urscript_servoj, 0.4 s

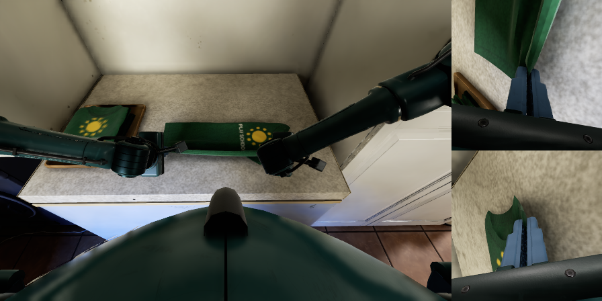R joints 96 23 -131 117 -137 88 28, 456 -188 915, 59 -42 -69, -75 1 -66, 4. L joints 89 47 -124 125 22 -66 14, 462 190 913, 67 1 -74, -74 0 -67, 4. Torso joints 450. Base. Head 0 52. Camera 105 0 1371, 62 0 -79, 0 -100 0
servoj([1.6779, 0.4061, -2.2949, 2.0431, -2.3951, 1.5428, 0.4922]) # right
rq_move(247) # right
servoj([1.5619, 0.8282, -2.1638, 2.1804, 0.3787, -1.1549, 0.2450]) # left
rq_move(247) # left
set_torso([0.450])
set_base([0.000, 0.000, 0.0000])
set_head([0.0000, 0.9061])

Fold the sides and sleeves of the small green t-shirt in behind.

servoj([1.6717, 0.4081, -2.2992, 2.0789, -2.4043, 1.5703, 0.5225]) # right
rq_move(252) # right
servoj([1.5497, 0.8385, -2.1677, 2.2168, 0.3533, -1.1854, 0.2615]) # left
rq_move(255) # left
